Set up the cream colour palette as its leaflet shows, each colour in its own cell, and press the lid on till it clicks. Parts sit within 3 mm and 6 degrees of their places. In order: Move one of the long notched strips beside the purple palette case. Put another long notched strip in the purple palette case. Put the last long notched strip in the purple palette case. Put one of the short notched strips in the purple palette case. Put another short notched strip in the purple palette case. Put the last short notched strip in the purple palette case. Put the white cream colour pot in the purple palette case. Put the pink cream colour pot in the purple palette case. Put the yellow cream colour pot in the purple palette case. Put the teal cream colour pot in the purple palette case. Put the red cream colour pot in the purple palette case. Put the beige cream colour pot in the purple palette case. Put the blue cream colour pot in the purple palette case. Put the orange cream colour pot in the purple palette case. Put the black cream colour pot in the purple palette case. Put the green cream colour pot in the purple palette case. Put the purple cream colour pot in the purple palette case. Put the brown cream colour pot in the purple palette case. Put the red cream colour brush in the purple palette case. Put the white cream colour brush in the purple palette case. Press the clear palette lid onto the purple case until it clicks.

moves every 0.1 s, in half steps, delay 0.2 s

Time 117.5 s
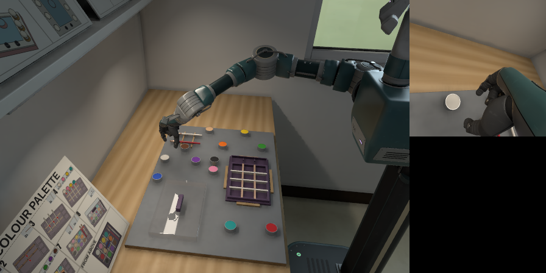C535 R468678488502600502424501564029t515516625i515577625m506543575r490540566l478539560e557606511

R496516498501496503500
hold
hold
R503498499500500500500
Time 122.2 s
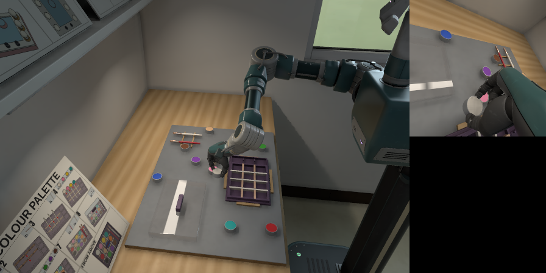C535 R520679448500600501435499576018t516524624i515569625m507545562r490542556l478541550e555604503

R540522471501506498500
R521516486
hold
hold
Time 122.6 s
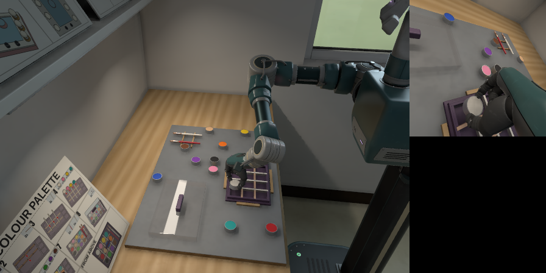C535 R531684440501600501439499579018t516524624i515569625m507545562r490542556l478541550e553608497

hold
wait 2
R499500497
hold
hold
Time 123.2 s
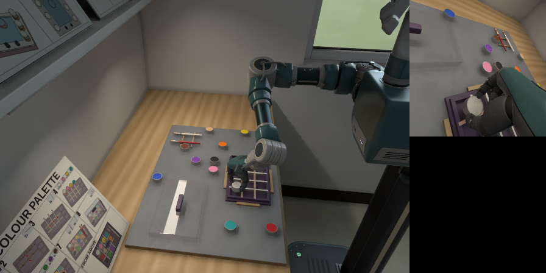C535 R531684440501600501439500579018t516524624i515569625m507545562r490542556l478541550e553609496

hold
R502506496501500503500
R501514494502500505500
R501516494
R500516496
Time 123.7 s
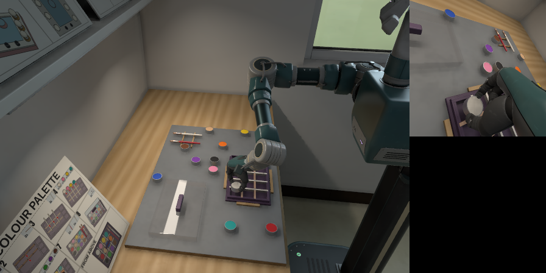C535 R531685440500600501439499579018t516524624i515569625m507545562r490542556l478541550e553609495

R501514498
R501512498
R501506498
hold
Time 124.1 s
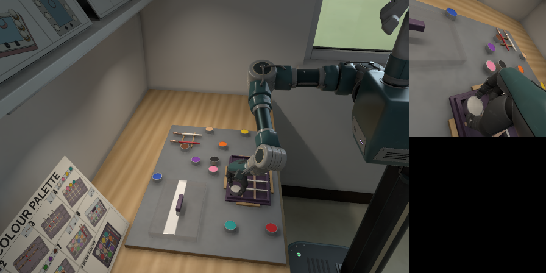C535 R531688439499600502439498579018t515524624i515569625m507545562r490542556l478541550e553611494

R503502499
hold
Rt500513497i502486496r500501500
Rt500504499i501495499
R503500499t500499500i500501500r500499500
R503498499t500498500i500501500r500499500
R501496498t500498500i500502500
R501486498t500498500i500502500
R500476500t500498500i500503500
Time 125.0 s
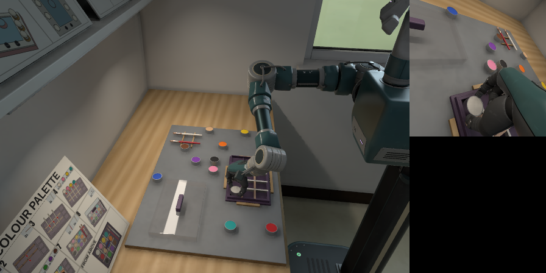C535 R531689439499600502439498579021t515522624i515571626m507545562r490542556l478541550e553611495

R494468511t500495500i500505500m500499504r500499502l500499501
R487466525t500498500i500502500m500498507r500499506l500498505
R470470548t500496500i500503500m500499508l500499504
R457478570m500499507l501499506
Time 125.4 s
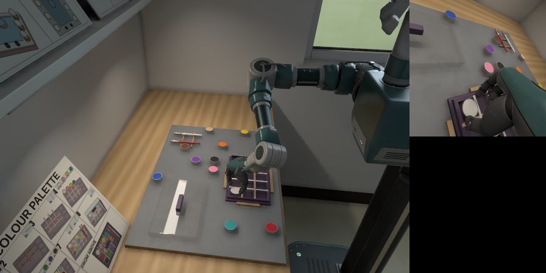C535 R530683441499600502439498579026t515519624i515575626m507545564r490541557l478541551e553607498

R446486585m500500505r500500502
R446496589r500500502l501499504
R448506581500500500500r500500502l500500502
R456514572r500500502l500500502
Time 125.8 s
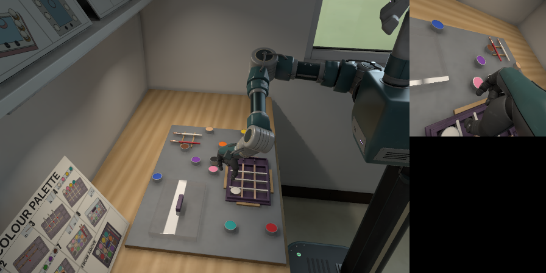C535 R520680456499600502439498579029t515516624i515577625m507543573r490541562l479539557e557603511

R470520548501500498500r500500502
R484520526
R495512506500500500500
hold
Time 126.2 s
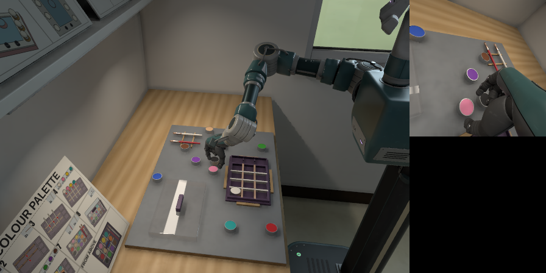C535 R512683470501600501439499579029t515516624i515577625m507543574r490541565l479539560e560604518

hold
hold
R503508499
R503518499
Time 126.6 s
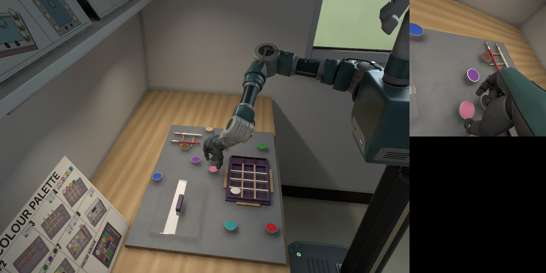C535 R512684470500600501439499579029t515516624i515577625m507543574r490541565l479539560e560604518

R503528499
R501528498t500503500i500497500
R504526497t500505500i500495500
R502516496i500494500
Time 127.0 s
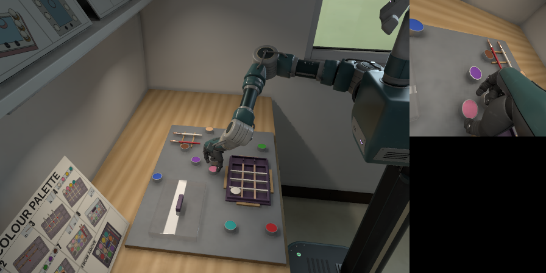C535 R512689470500600501439499579029t515517624i515577626m507543574r490541565l479539560e560607518

R501508498t500504500i500494500
R501502498t500504500i500494500
Ri500494500
Rt500499500i500498500
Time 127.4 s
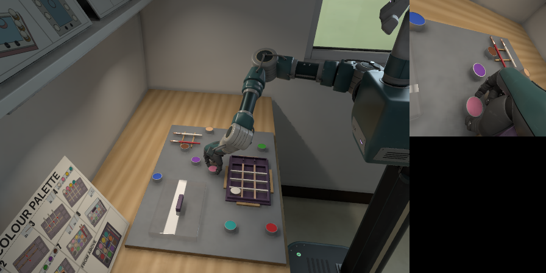C535 R512692470500600501439499579020t515522624i515570626m507543574r490541565l479539560e560608517

Rt500506499i501492498m500500499r500500499l500500499
Rt501513497i502486496m500500497r500500497l500500497
Rt502518496i503484495l501500497
Rm500500497r500500497
R501496498t501518496i502484496m500500497r500500497l501501497
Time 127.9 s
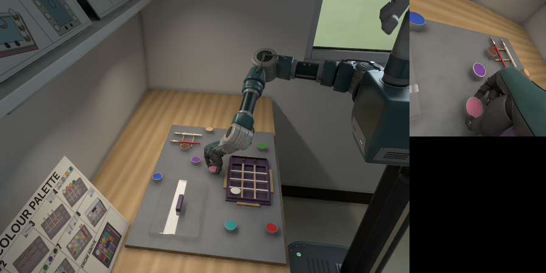C535 R512692470500600501439499579019t515522624i515567625m507544572r490541564l479539558e560608517

R501490498m500500497
R504480497m500500497r500500497
R505468494i502483495m500500497r499500497l500500498
R511460488
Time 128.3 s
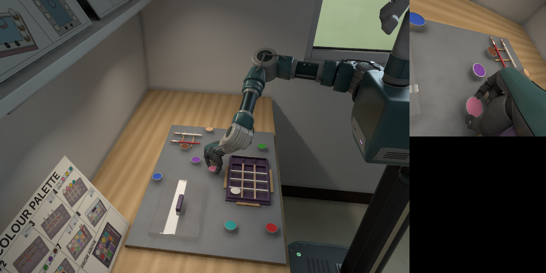C535 R512690470500600501439499579018t515523624i515568625m507544568r491541560l479540555e560607518

R527462474t502517496m500500497r500501498l500500498
R546468459
R561478444
R567488436t502518496m500501498r499501499l500501499
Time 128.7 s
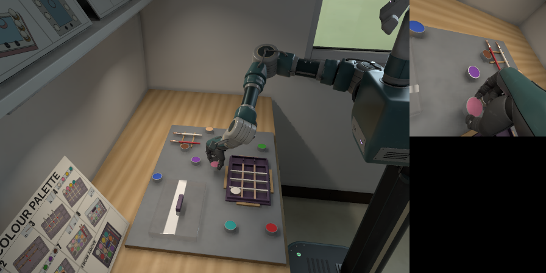C535 R516683467500600501439499579018t515523624i515567625m507544565r490541558l479540553e559604517

R564502439
R554510449
R536516467r500501499l500501499
R519516481
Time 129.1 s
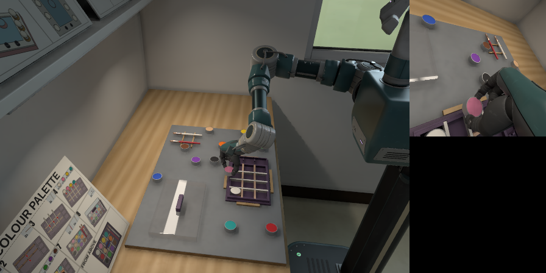C535 R528681454500600501439499579018t515523624i515567625m507545563r490542557l478541552e556605508

R509510491
hold
hold
R501506498
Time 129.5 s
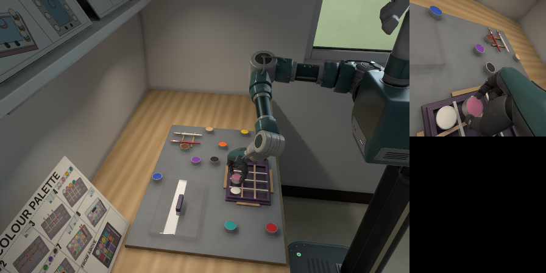C535 R532684451500600501439499579018t515523624i515567625m507545562r490543556l478542551e555607506

R501512498
R503516499
R503516499
R503514499
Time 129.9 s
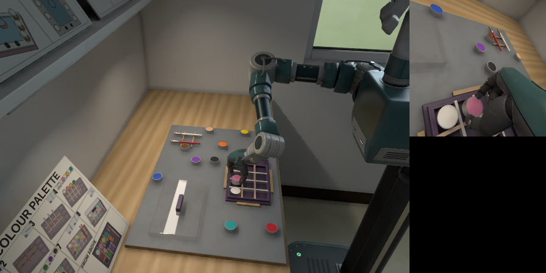C535 R532686451500600501439499579018t515523624i515567625m507545562r490543556l478542551e555608506

R501512498
hold
hold
hold
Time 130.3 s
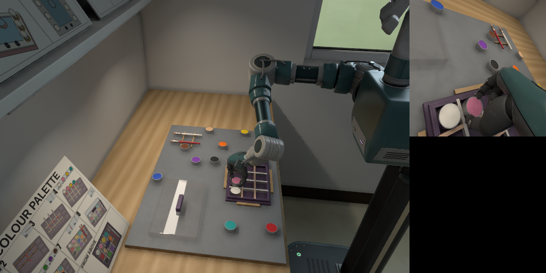C535 R532689451500600501439499579018t515523624i515567625m507545562r490543556l478542551e555610506

Rt500513497i502487497
R501498498t500505499i501496499
R501496498t500499500i500501500
R501494498t500499500i500501500
R503486499t500498500i500501500
R504474502t501500500
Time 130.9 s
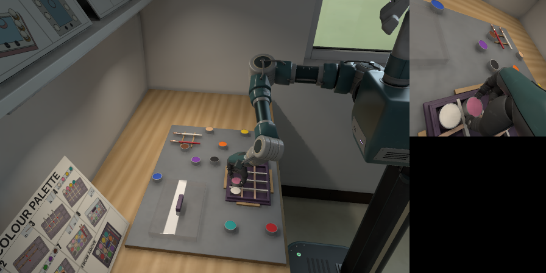C535 R532688451500600501439499579021t515521624i515569626m507545562r490543556l478542551e555609506

R504464513t500497500i500503500
R508462531t500498500i500504500m500499502r500499502l500499501
R513464561t500495500i500507500m500499506r500499504l500498504e522462557
R518470586t500497500m500499509l501497504
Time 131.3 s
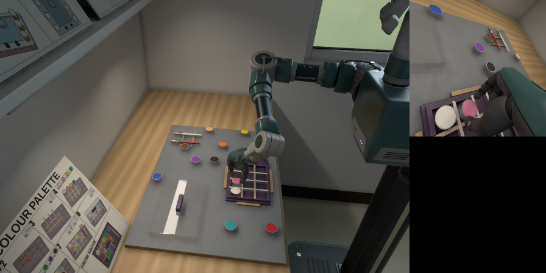C535 R532683453500600501439499579024t515519624i515571626m507545562r490543556l478542551e557605510

R521476601m499500508r500499506l501499505
R523484607m499500505
R523488607m500500503r500499505l500500503
R523492607m500500502r500499503
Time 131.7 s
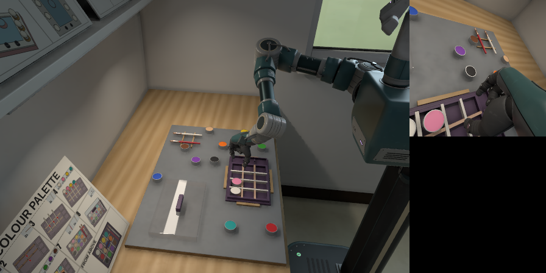C535 R536677472500600501439499579029t515516624i515577626m506543572r490541562l479539556e566598529

R521494606r500500502l500500502
R521498606r500500501
R523502607
R523506607t500501500e605502571
